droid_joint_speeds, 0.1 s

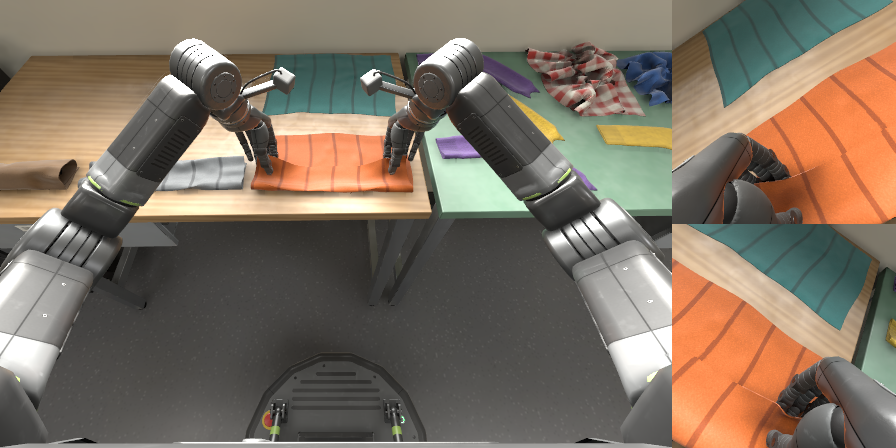R joints 63 25 -48 89 49 -96 46, 549 -114 803, -35 12 -93, 93 2 -35, 14, tips 15 32 124, 21 61 125, 4 61 125, -13 62 121, -27 63 109. L joints 61 27 -44 91 48 -97 46, 547 135 805, -35 -14 -93, -94 0 35, 18, tips 15 -31 124, 21 -63 125, 4 -63 125, -13 -64 122, -27 -66 109. Torso joints 204. Base. Head 0 52. Camera 133 0 1271, 50 0 -86, 0 -100 0

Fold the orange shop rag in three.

[0.00, 0.00, 0.00, -0.01, 0.00, 0.00, 0.00, 0.79, 0.000, 0.000, 0.000, 0.000, 0.000, 0.000, 0.000, 0.000, 0.000, 0.000, 0.000, 0.000, 0.000, 0.000, 0.000, -0.03, 0.02, 0.00, 0.08, -0.07, 0.05, 0.04, 0.79, 0.000, 0.000, 0.000, 0.000, 0.000, 0.000, 0.000, 0.000, 0.000, 0.000, 0.000, 0.000, 0.000, 0.000, 0.000, 0.000, 0.000, 0.000, 0.00, 0.00, 0.00]
